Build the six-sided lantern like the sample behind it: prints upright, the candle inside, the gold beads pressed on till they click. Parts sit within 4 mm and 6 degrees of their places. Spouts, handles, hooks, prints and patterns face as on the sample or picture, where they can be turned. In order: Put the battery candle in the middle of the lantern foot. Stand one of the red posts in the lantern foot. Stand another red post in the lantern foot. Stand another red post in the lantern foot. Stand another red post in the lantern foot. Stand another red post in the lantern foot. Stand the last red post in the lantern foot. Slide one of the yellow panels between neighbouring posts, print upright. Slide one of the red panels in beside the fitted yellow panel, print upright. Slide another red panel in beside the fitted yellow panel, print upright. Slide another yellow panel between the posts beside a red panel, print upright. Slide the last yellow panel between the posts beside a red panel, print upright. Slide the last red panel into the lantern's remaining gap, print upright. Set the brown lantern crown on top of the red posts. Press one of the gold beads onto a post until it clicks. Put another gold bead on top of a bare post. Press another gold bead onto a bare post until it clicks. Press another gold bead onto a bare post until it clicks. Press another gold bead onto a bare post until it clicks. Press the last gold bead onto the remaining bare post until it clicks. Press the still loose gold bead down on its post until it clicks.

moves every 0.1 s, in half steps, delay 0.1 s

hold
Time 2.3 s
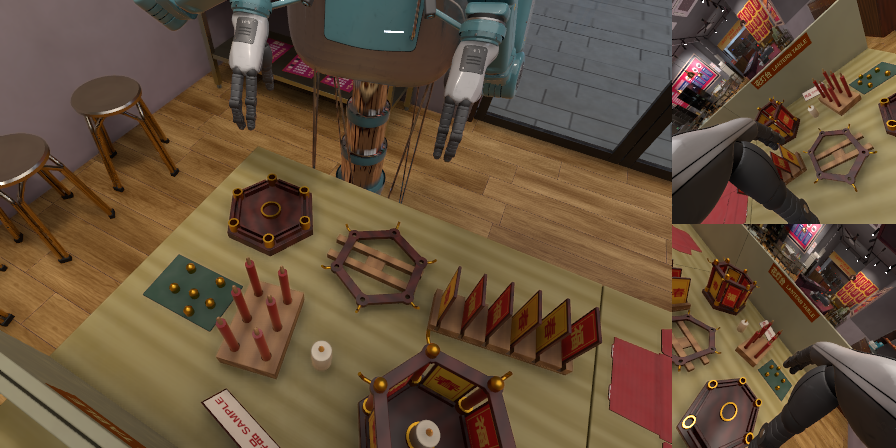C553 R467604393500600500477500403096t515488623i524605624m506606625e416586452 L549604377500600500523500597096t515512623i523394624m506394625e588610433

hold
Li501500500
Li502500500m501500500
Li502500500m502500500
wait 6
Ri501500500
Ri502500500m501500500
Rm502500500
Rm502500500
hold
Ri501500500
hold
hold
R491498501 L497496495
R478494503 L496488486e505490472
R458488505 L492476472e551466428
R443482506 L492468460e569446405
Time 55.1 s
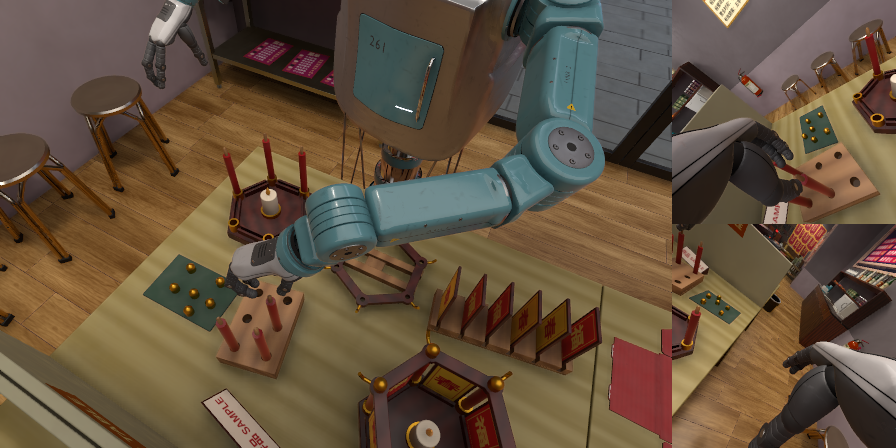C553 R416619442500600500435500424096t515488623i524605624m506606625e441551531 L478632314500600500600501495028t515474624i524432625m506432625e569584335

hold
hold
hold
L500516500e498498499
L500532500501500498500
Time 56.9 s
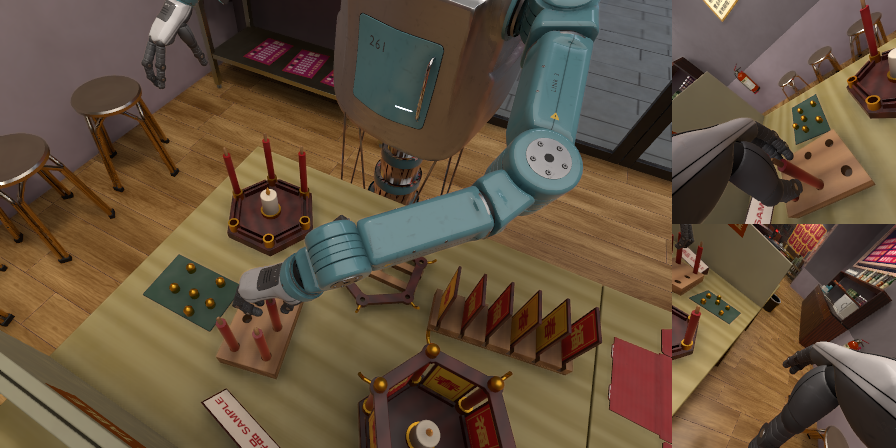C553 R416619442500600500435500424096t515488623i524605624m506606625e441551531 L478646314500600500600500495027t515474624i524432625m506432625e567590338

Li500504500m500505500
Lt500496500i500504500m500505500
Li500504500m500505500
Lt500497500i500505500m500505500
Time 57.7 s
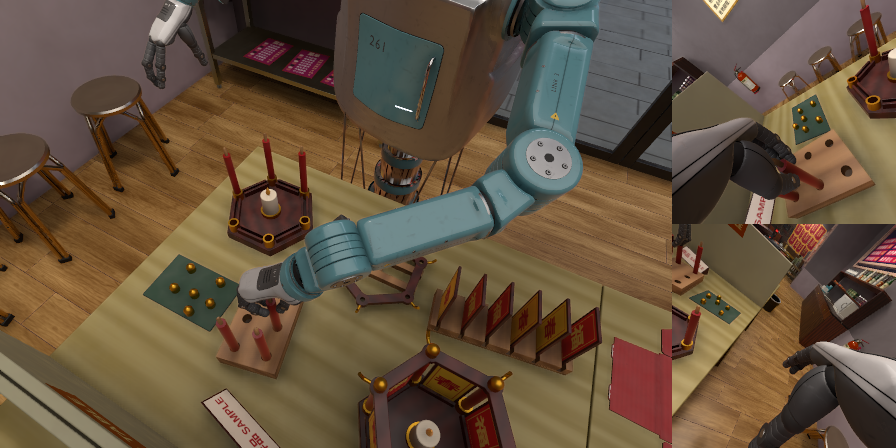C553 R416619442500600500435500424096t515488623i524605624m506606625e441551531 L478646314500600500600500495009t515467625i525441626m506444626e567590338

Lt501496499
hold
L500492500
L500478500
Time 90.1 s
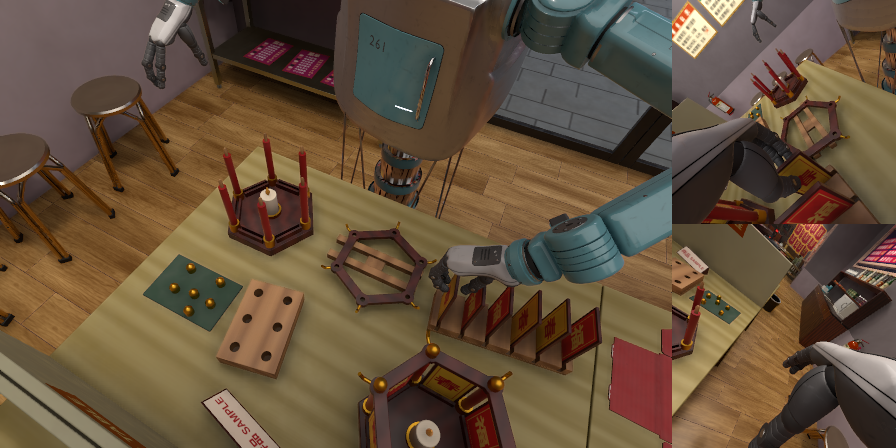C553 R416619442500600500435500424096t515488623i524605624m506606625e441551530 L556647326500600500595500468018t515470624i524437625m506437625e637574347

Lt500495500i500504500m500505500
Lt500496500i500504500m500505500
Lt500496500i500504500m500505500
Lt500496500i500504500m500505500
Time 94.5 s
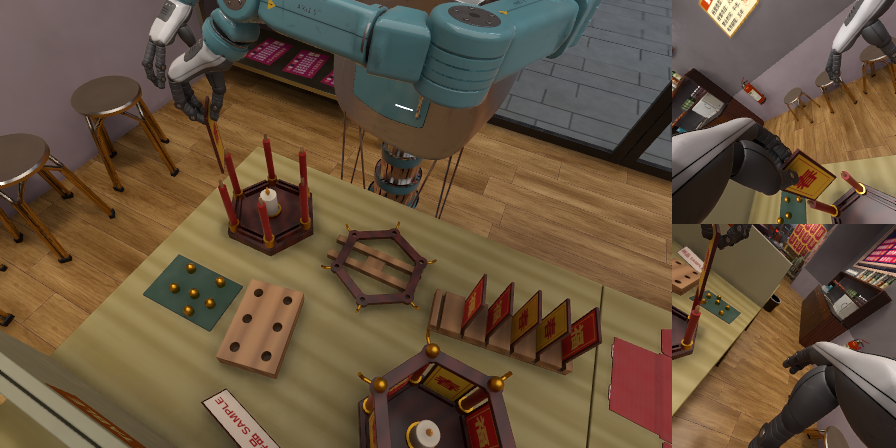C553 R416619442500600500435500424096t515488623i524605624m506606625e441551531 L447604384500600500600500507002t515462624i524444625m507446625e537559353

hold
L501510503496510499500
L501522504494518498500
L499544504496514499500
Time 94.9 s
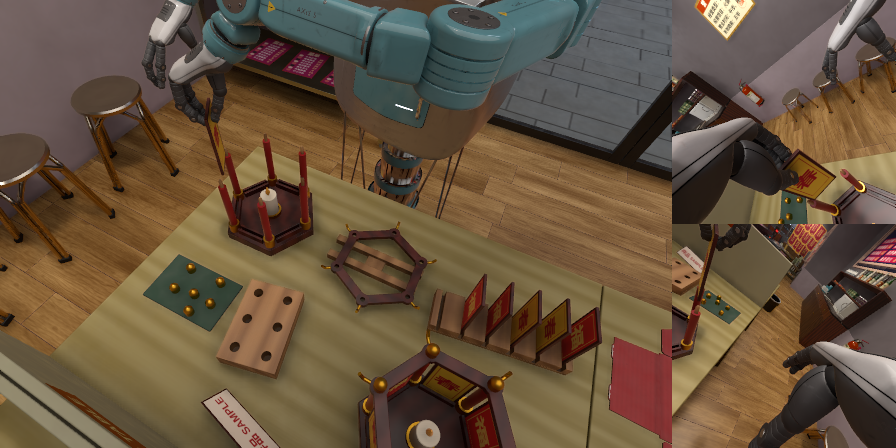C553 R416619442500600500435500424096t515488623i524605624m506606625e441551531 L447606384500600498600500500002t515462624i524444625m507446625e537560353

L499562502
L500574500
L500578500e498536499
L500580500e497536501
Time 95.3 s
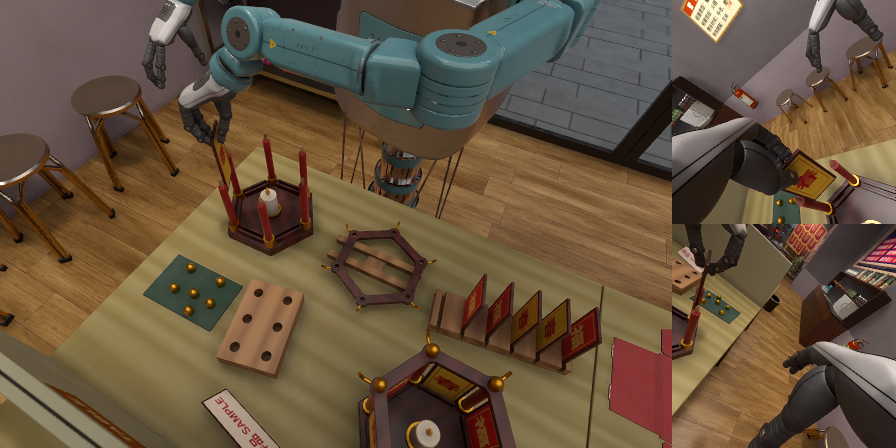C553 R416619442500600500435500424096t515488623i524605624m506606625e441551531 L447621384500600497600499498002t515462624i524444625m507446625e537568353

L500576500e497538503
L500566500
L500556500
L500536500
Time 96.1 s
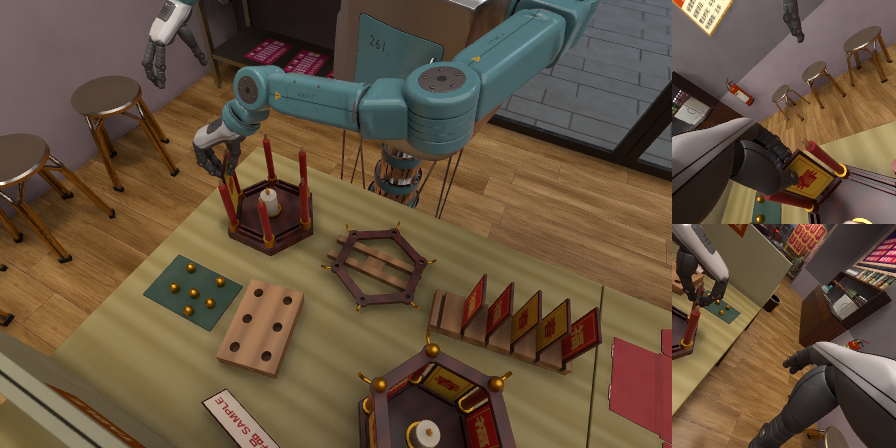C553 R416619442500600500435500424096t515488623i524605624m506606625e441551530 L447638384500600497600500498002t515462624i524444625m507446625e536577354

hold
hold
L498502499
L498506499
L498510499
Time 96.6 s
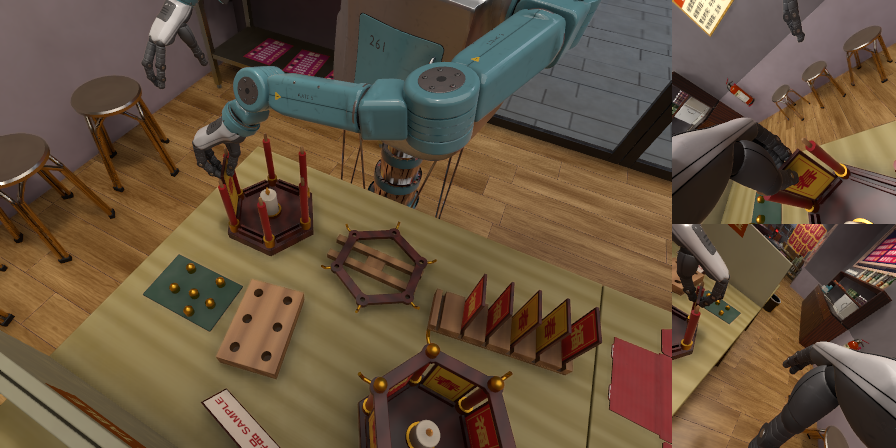C553 R416619442500600500435500424096t515488623i524605624m506606625e441551530 L447639384500600497600500498002t515462624i524444625m507446625e536577354

L500510500
L500512500500498500500
L502516501
L503520499502496501500
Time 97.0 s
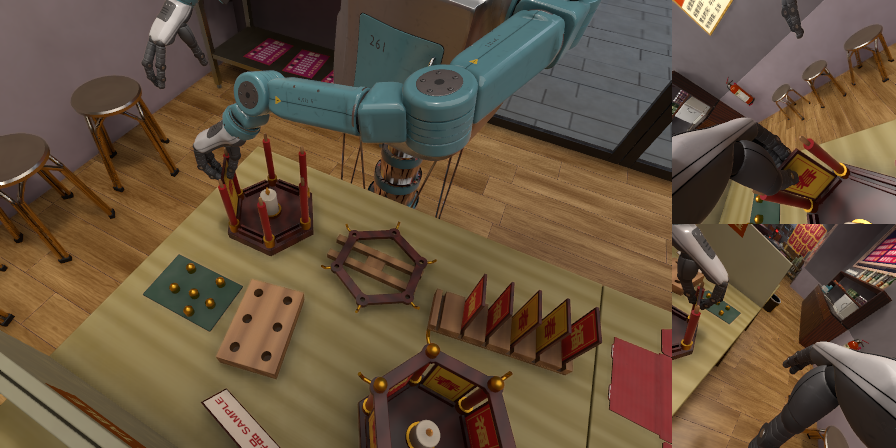C553 R416619442500600500435500424096t515488623i524605624m506606625e441551530 L447641384500600497600500499002t515462624i524444625m507446625e536579354

L501518496502494501500
L501512498502496501500
hold
hold
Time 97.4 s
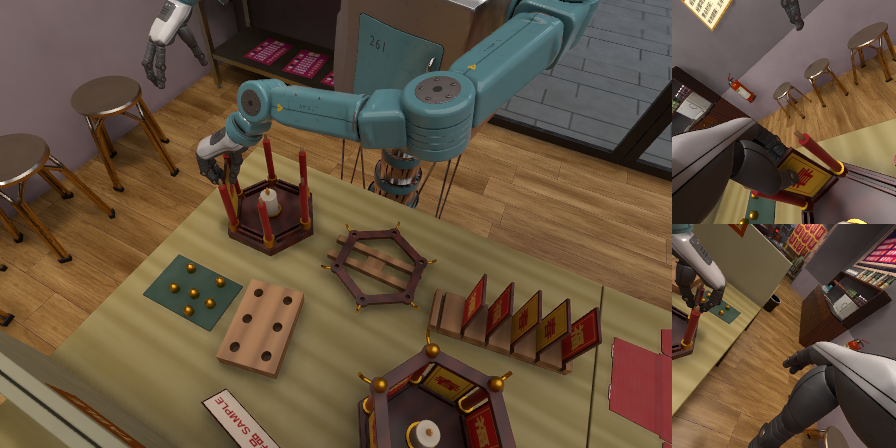C553 R416619442500600500435500424096t515488623i524605624m506606625e441551530 L447644384500600499600500502002t515463625i524444625m507446625e536581354

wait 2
L497506501498498499500
L499510504496498499500
L501512504496498499500
L501512503496498499500
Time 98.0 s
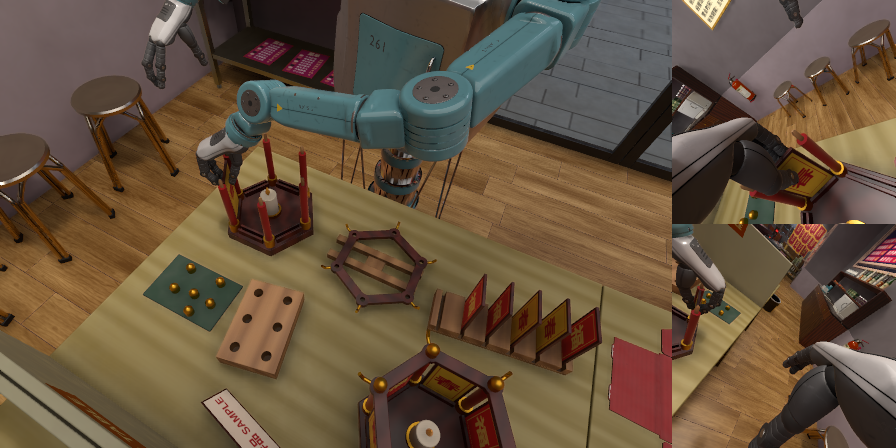C553 R416619442500600500435500424096t515488623i524605624m506606625e441551530 L447645384500600497600500503002t515462625i524444625m507446625e535581355

L499508502
hold
L500502500
hold
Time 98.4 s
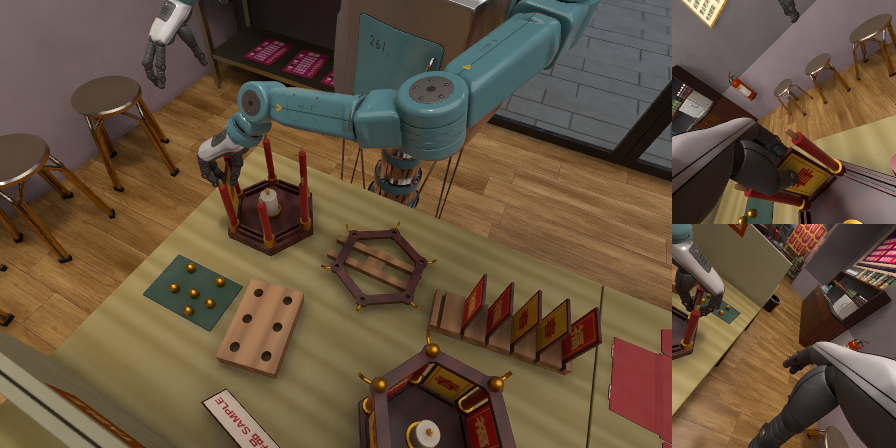C553 R416619442500600500435500424096t515488623i524605624m506606625e441551530 L447646384501600496600499503002t515462625i524444625m507446625e535582356

hold
Lt500498500m500501500
L500500500t499500500i500500501m500500501
Lt500501500i500499500m500499500
Lt500502500i500498500m500498500
L500498500t500502499i500497499m500497499
L500494500t500503500i500496500m500497500
L500480500t500506500i500494500m500493500
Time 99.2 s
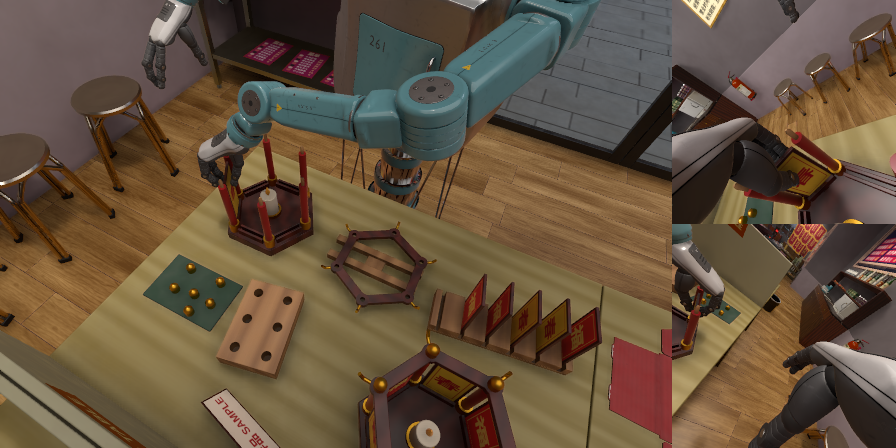C553 R416619442500600500435500424096t515488623i524605624m506606625e441551530 L447646384501600496600499503007t515465624i524442625m507443625e535582356

L500464500t500505500e500474494
L500444500t500503500e501462492
L503430497e504456489
L518424489
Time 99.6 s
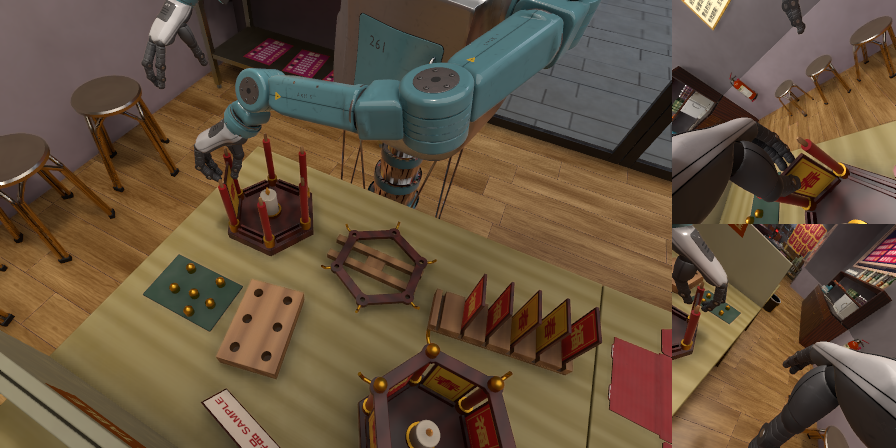C553 R416619442500600500435500424096t515488623i524605624m506606625e441551530 L447637384501600496600499503018t515470624i524437625m507437625e535575354

L536430480
L561456468500504500500
L581484457500510500500
L592502450501510498500e587494440
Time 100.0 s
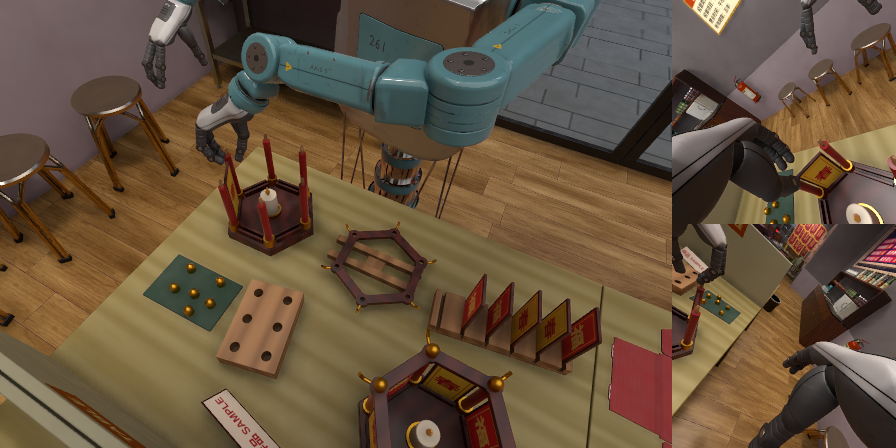C553 R416619442500600500435500424096t515488623i524605624m506606625e441551530 L457625379500600495600500501018t515470625i524437625m507437626e547569344

L595508449503510499500e593496447
L596512452503508499500e600500453
L596514452501508498500e602504460
L595514449501508498500e603502469
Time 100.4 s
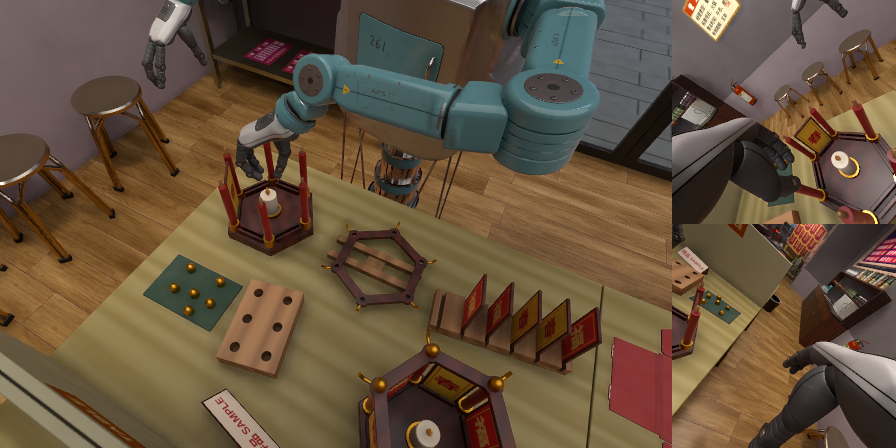C553 R416619442500600500435500424096t515488623i524605624m506606625e441551530 L477626369500600496600500495018t515470625i524437625m507437626e568569334

L595512449503508499500e609502477
L595510449503508499500e610500486
L594512451501510498500e609500494
L594512451501510498500e604498503
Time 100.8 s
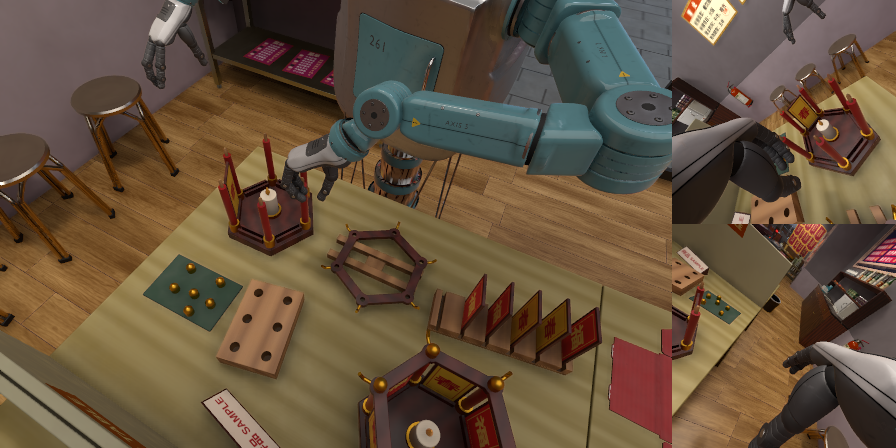C553 R416619442500600500435500424096t515488623i524605624m506606625e441551530 L498629358500600497599500488018t515470625i524437625m507437626e592569331

L595512449501508498500
L595512449503508499500
L595512449503508499500
L594512451501508498500
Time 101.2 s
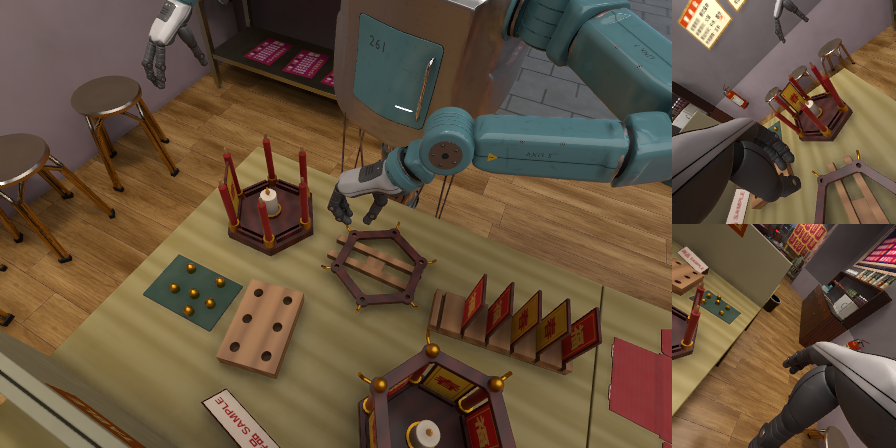C553 R416619442500600500435500424096t515488623i524605624m506606625e441551530 L518631347500600498598500482018t515470625i524437625m507437626e614570335

L594510451500508500500
L595510449500508500500
L595512449501510498500
L595512449501510498500
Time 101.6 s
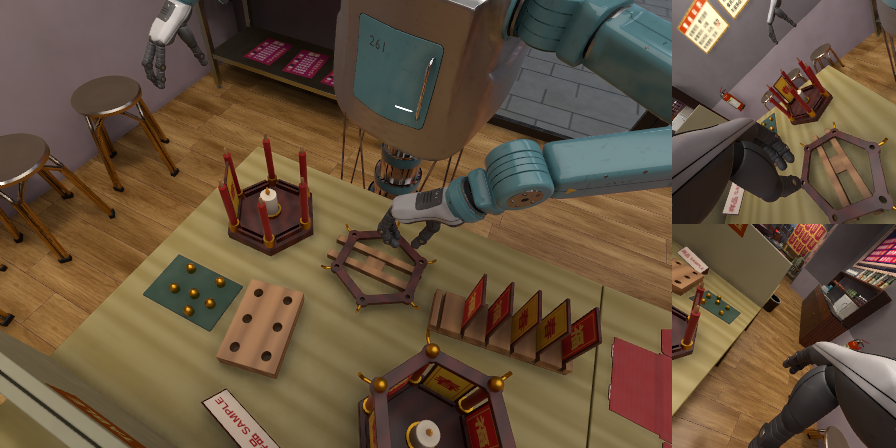C553 R416619442500600500435500424096t515488623i524605624m506606625e441551530 L539634337499600499597500477018t515470625i524437625m507437626e632570343

L593512449501510498500
L592510450501508498500
L587510453501508498500
L567508463500506500500
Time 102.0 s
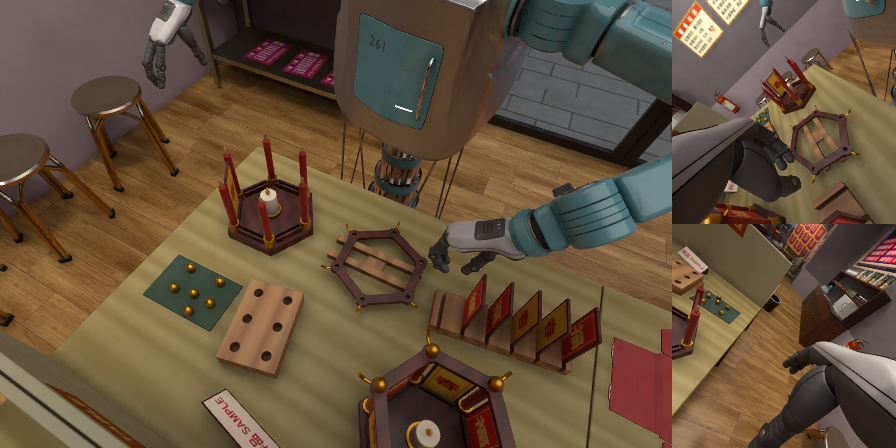C553 R416619442500600500435500424096t515488623i524605624m506606625e441551530 L559636327500600500596500471018t515470625i524437625m507437626e642570351

L544506476500504500500
L521502488
hold
L500500500
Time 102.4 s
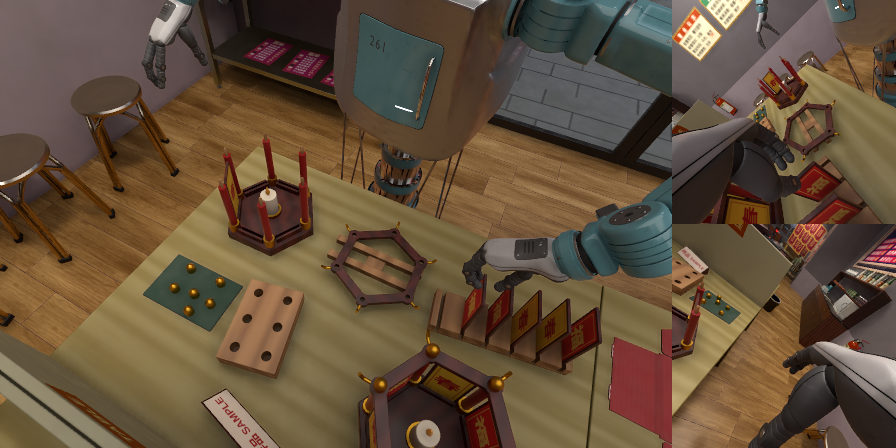C553 R416619442500600500435500424096t515488623i524605624m506606625e441551530 L567637322500600500595500468018t515470625i524437625m507437626e643570353

hold
hold
L500510500
L502522501501502498500
L502534501
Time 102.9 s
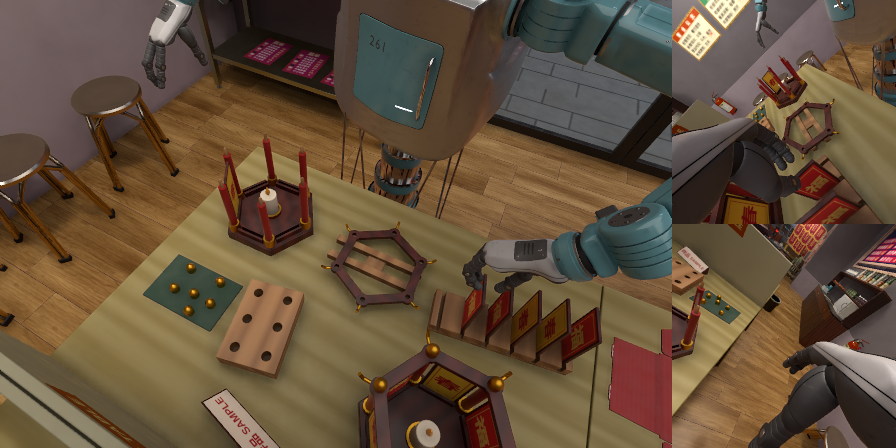C553 R416619442500600500435500424096t515488623i524605624m506606625e441551530 L567639322500600500595500468018t515470625i524437625m507437626e643570352

L500542500
L501538498
L500526500
L500512500
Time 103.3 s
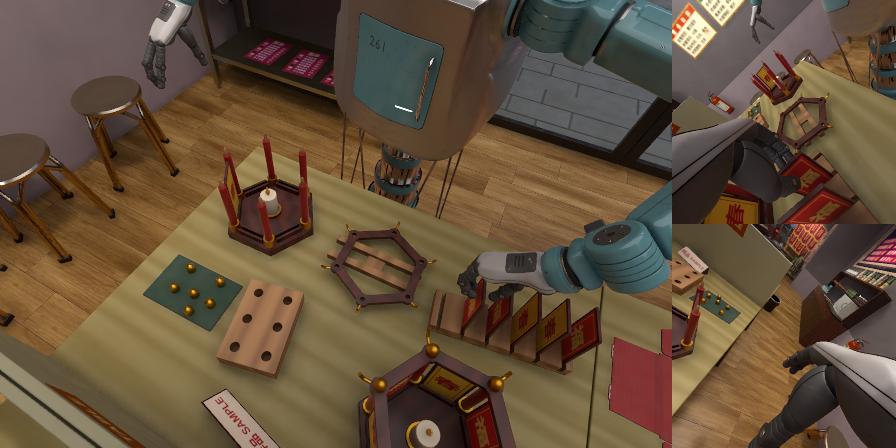C553 R416619442500600500435500424096t515488623i524605624m506606625e441551530 L567646322501600500595499467018t515470625i524437625m507437626e641571350

L500504500
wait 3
Lt500494500i500504500m500506500
hold
Lt500494500i500505500m500506500
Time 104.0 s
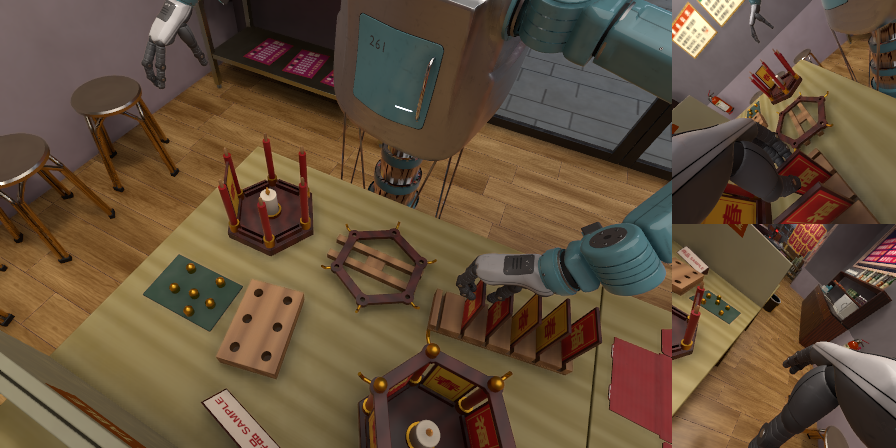C553 R416619442500600500435500424096t515488623i524605624m506606625e441551530 L567647322501600500595499467013t515467625i524438625m507440626e641571350

Lt500495500i500505500m500506500
Lt500495500i500505500m500506500
Lt500495500i500505500m500506500
Lt500500499i500505500m500501499
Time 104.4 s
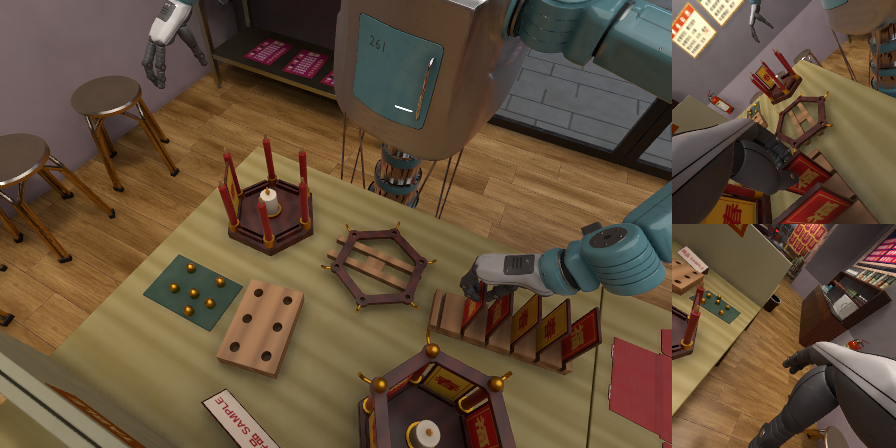C553 R416619442500600500435500424096t515488623i524605624m506606625e441551530 L567647322501600500595499467003t515463625i524444626m507446626e641571350

Lt500495498i500501499m499503498
Lt500494498m499503498
hold
L500490500t501494499
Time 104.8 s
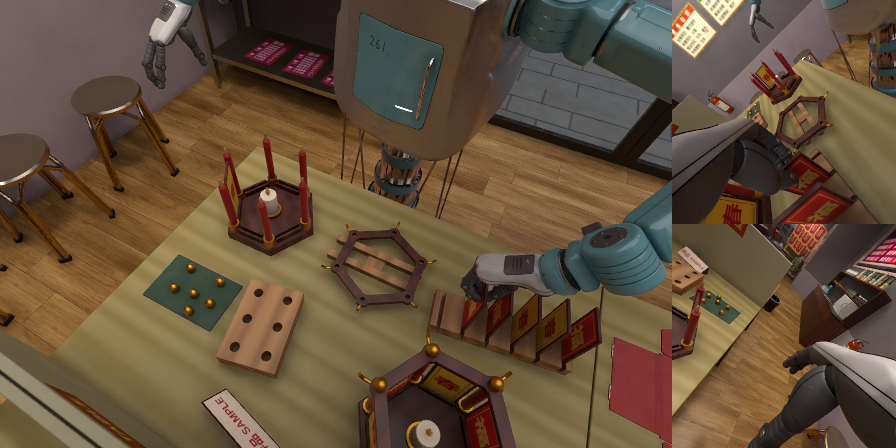C553 R416619442500600500435500424096t515488623i524605624m506606625e441551530 L567647322501600500595499467002t515462625i524445625m506446626e641571350

L500474500
L497450501
L496430505
L490420511
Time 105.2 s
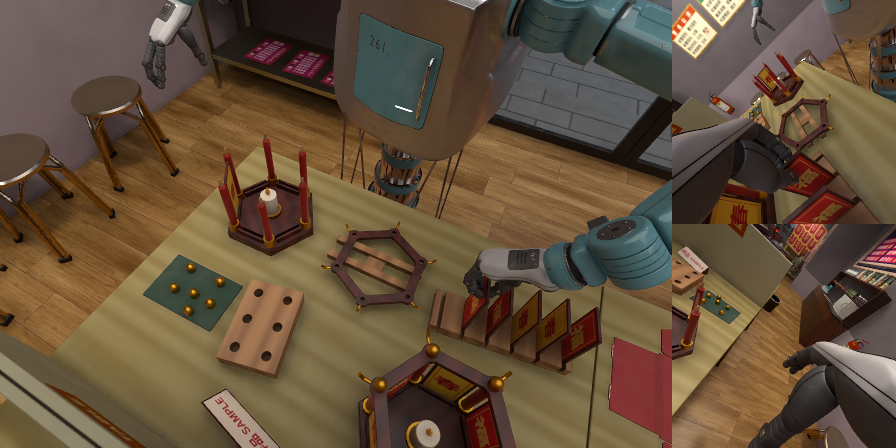C553 R416619442500600500435500424096t515488623i524605624m506606625e441551530 L567639322501600500595499467002t515462625i524444625m506446626e643570352

L479418525
L464426539500504500500
L451438553500512500500
L440452567502516501500
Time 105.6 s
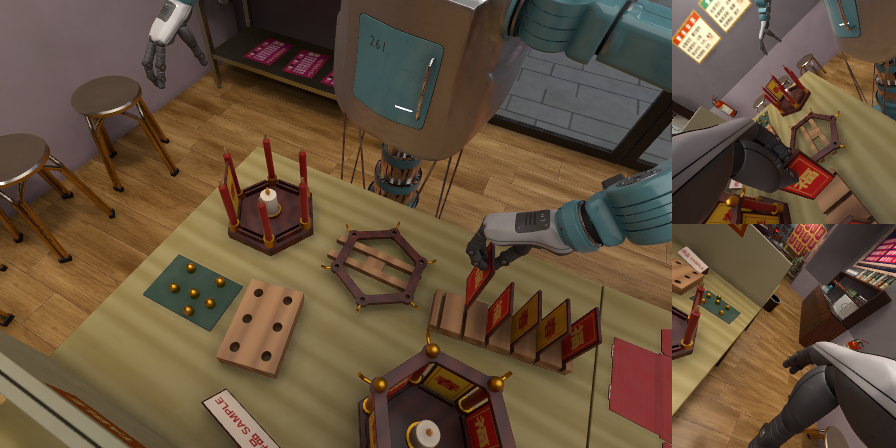C553 R416619442500600500435500424096t515488623i524605624m506606625e441551530 L561623329501600499594499465002t515462625i524444625m506446626e643568352

L433466577502516501500
Re500502500 L427472579500516500500e459492465
L427474581500516500500e446488459
L426474579502514501500e440484457
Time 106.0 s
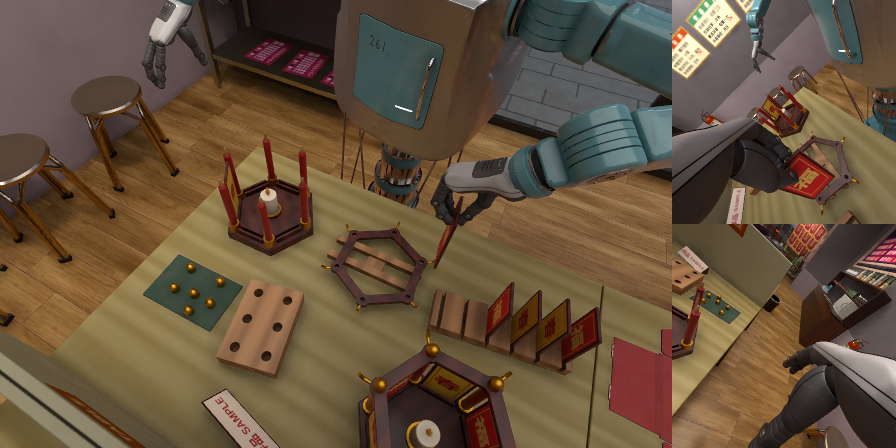C553 R416619442500600500435500424096t515488623i524605624m506606625e441551531 L547615345501600499589499454002t515462625i524444625m506446626e634567345

L424478578502514501500e430484456
L422476575501514503500e417480458
L419474574501514503500
L418474570500516500500
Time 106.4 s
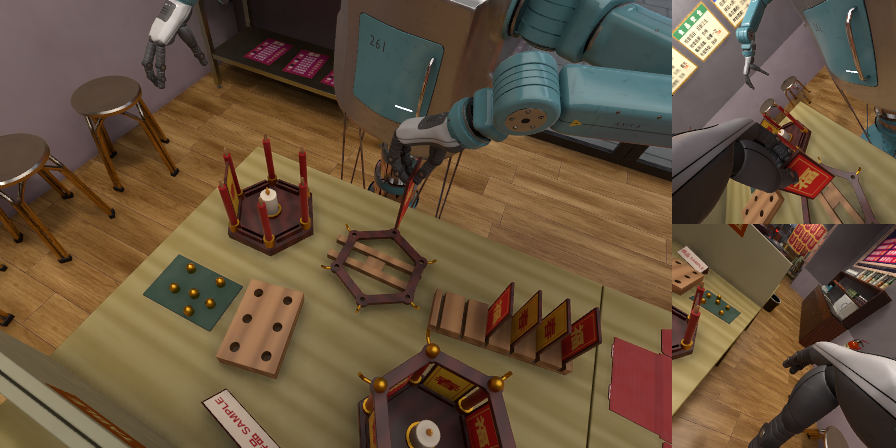C553 R416619442500600500435500424096t515488623i524605624m506606625e441551531 L530610361501600500584499445002t515462625i524444625m506446626e616563335

L415474567500516500500
L412474563501514503500
L408474560501514503500e382472495
L408474556500514500500
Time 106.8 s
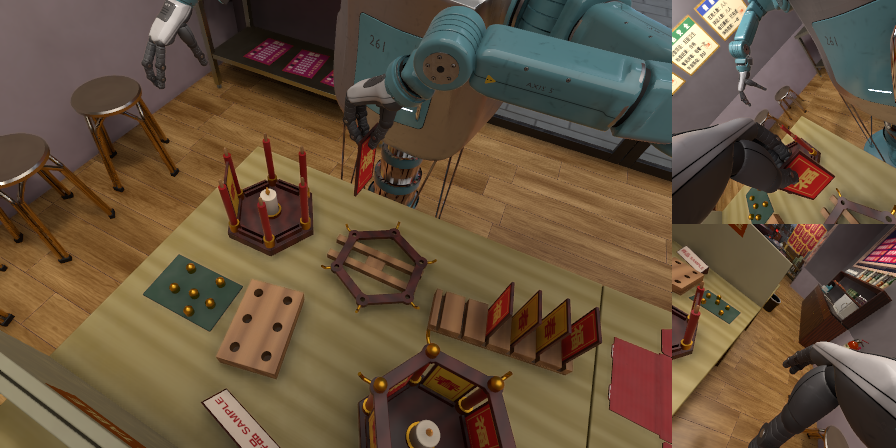C553 R416619442500600500435500424096t515488623i524605624m506606625e441551531 L511604375501600500577499436002t515462625i524444625m506446626e591558331

L405474553500514500500
L403476550501514503500
L403476546501516503500t499495499i499503500
L403476544499516502500e394490541
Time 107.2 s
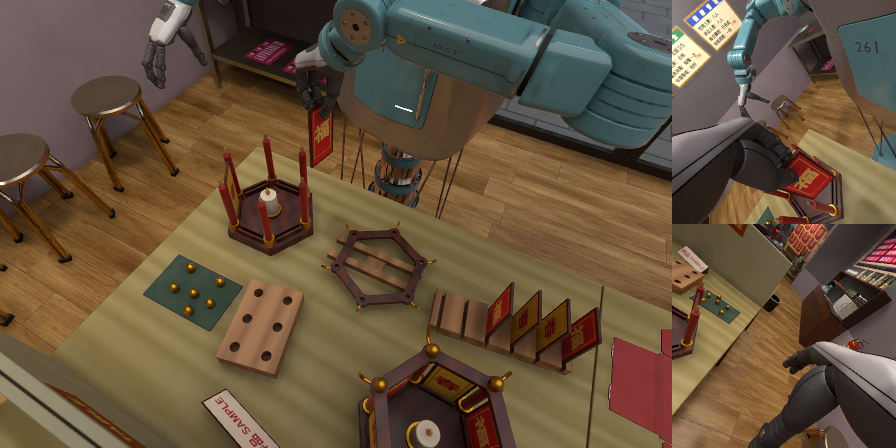C553 R416619442500600500435500424096t515488623i524605624m506606625e441551531 L491599386501600500570499428002t515462625i524444625m506446626e565555336

L401474543499514502500e397488550
L401476543499514502500e401494558
L401480543499516502500e401500569
L412500538499514502500e415512567
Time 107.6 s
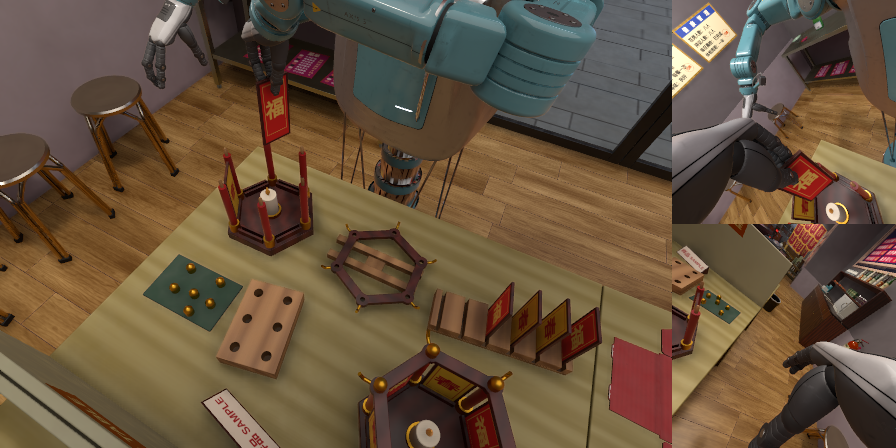C553 R416619442500600500435500424096t515488623i524605624m506606625e441551531 L469594396501600500561499420002t515462625i524445626m506446626e543554348

L429532529499510502500e436524555
L454552518e462530534
L479550506e484528511
L494536500e498518499
